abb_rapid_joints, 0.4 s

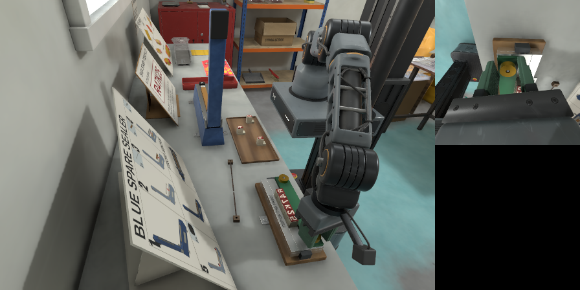R joints -70 66 50 0 63 144, 269 584 59, 0 1 -100, 96 29 0, 34. Torso joints 483. Base. Camera 514 857 511, -9 -79 -61, -100 9 3
MoveAbsJ [-70.2,65.7,50.4,0.1,63.4,143.6], vmax, fine, tool0;
g_MoveTo 34.2;
Set_torso [482.8];
Set_base [0.0,0.0,0.0];

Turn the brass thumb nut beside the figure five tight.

MoveAbsJ [-70.2,66.1,49.6,0.0,64.0,92.0], vmax, fine, tool0;
